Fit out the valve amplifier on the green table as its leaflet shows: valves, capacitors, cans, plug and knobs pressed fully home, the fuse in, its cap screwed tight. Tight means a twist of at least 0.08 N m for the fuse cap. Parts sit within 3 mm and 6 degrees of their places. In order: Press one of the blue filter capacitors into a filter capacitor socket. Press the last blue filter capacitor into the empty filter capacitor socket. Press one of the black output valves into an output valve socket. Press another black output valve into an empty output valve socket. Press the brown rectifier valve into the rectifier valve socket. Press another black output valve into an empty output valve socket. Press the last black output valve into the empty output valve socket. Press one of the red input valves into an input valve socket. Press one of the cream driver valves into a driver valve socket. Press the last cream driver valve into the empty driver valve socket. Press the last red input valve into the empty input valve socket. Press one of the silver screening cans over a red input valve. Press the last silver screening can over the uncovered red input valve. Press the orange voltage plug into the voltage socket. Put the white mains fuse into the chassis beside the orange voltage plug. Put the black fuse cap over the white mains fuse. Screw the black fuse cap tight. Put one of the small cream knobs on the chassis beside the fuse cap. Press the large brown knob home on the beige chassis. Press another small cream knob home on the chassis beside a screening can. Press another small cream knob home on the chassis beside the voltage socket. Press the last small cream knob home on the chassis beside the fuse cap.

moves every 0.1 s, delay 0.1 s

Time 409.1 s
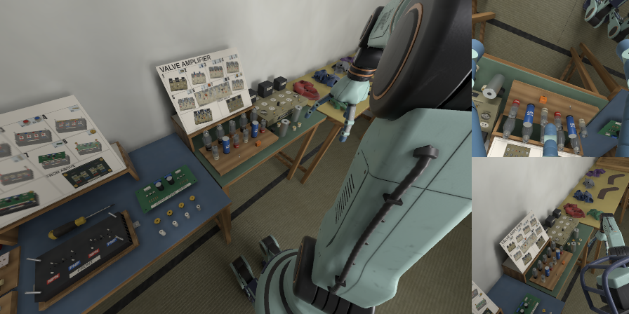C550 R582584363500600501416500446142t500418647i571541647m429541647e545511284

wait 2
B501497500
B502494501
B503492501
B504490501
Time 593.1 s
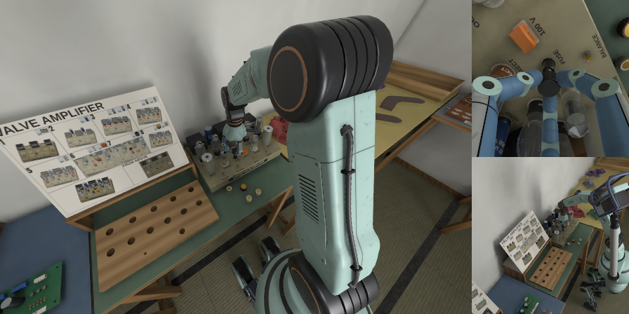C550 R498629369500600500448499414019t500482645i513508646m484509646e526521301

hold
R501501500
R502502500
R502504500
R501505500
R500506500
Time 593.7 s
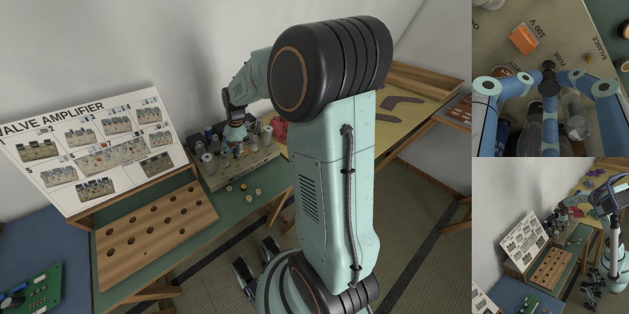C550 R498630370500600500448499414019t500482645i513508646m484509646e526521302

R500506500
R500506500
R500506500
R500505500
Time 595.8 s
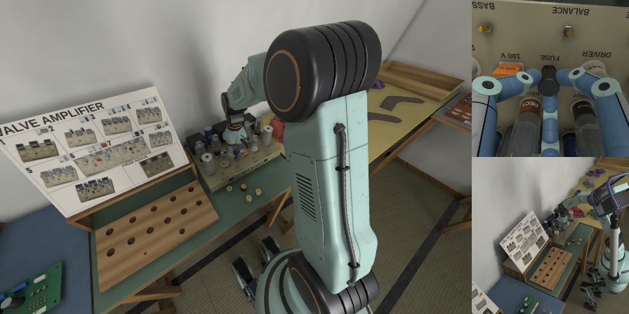C550 R498634370500600500401500490019t500481646i514507647m485509646e525522303

hold
Rt500506497i491496496m508496496
R501501501t500502499i497499499m503499499
R502501502500497500500t500499500i501500500m499501500
R502501502500482500500t500496500i502501500m497501500
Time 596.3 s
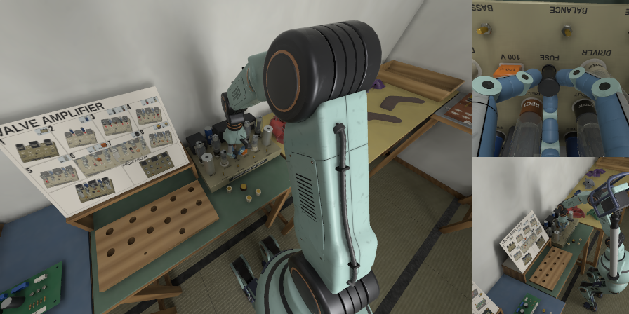C550 R498634370500600500400500491020t500481646i515507647m484509646e525522303

R501501502500465500500i502501500m497501500
R500501501500456500500t500498500
R500500500500455500500
R500500500500454501500t500501500i500498499
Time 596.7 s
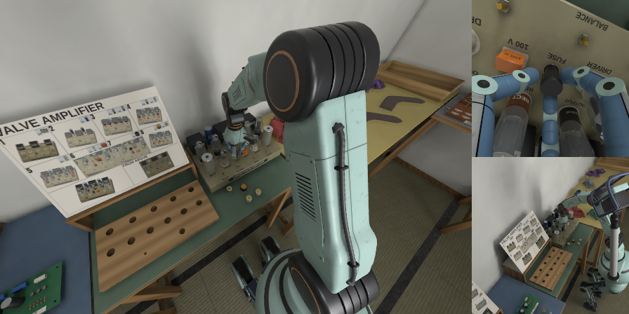C550 R498634370500600500414500449027t500477646i518511648m482510646e525523304

R500500500500458501500
R501500500500474500500i500498499
hold
hold
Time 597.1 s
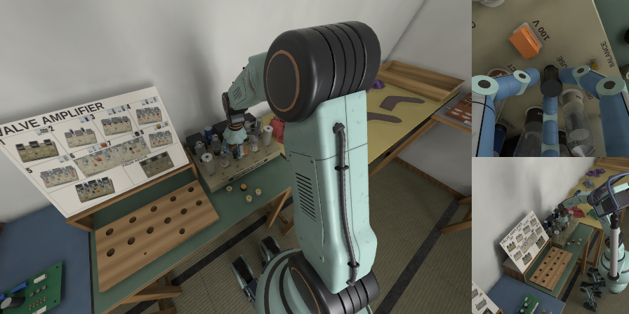C550 R498634370500600500454500411027t500478646i518509647m481511646e525523304

Ri499500500
Rt500503501i495499500m503498501
hold
Rt500504501i499501500m504498501
Rt500505500m500500499
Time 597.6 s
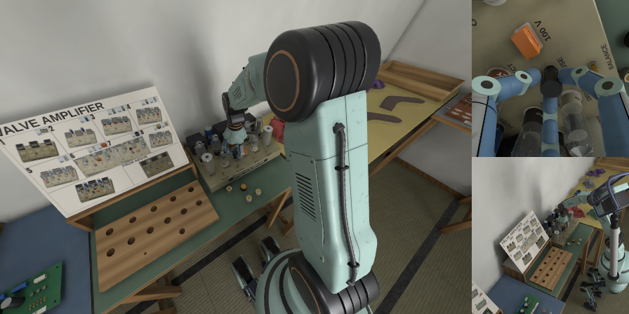C550 R498634370500600500455500411024t500480647i517509647m482510647e525523303

R499500500500504500500t500506500m500500499
R500500500500519500500t500502499i496499499m504498498
R500500500500535500500t500504498i491496497m509495497
R500500500500543500500t500507496i487494494m513493495
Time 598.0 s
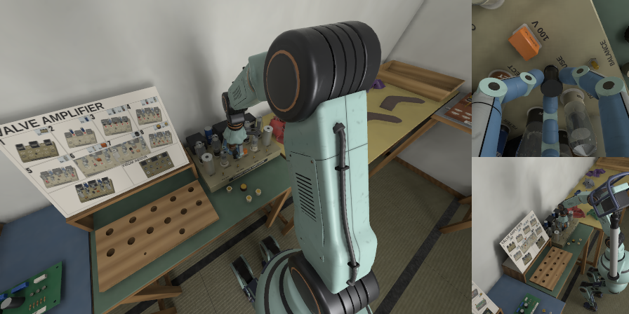C550 R498634370500600500445500417022t500483648i518509647m482510647e525523303

R500500500500545500500t500508496i487494494
R500500500500545499500t500509495i486494493m512493494
R500500500500542499500
R499500500500526500500t500508496
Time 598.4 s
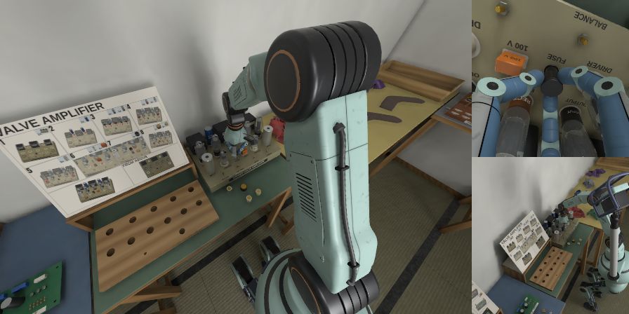C550 R498634370500600500405500467020t500484646i517508647m484509647e525523303

R499500500500510500500
Rt500507497i488496495m510495496
Ri489496495m509496496
Rt500505498i492497497m506497498
